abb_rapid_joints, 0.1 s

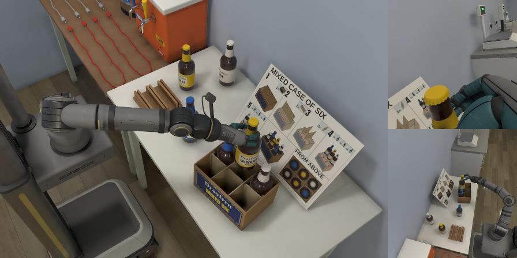R joints 106 43 74 85 138 -17 -110, 476 -448 329, 84 14 -52, 17 -99 0, 26, tips 13 19 104, 17 58 105, 3 59 106. Torso joints 525. Base. Camera -23 -908 1204, 33 50 -80, 84 -55 0
MoveAbsJ [105.9,43.3,73.6,84.6,138.0,-17.2,-109.6], vmax, fine, tool0;
g_MoveTo 26.3;
Set_thumb [12.8,19.4,104.4];
Set_index [16.9,57.5,105.3];
Set_middle [3.0,59.0,105.6];
Set_torso [524.6];
Set_base [0.0,0.0,0.0];

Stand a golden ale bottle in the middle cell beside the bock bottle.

MoveAbsJ [106.4,43.7,73.2,85.8,137.6,-15.9,-109.6], vmax, fine, tool0;
g_MoveTo 11.4;
Set_thumb [17.4,42.5,97.3];
Set_index [16.8,43.9,101.1];
Set_middle [3.6,51.2,103.2];
Set_base [0.0,-0.1,0.0];
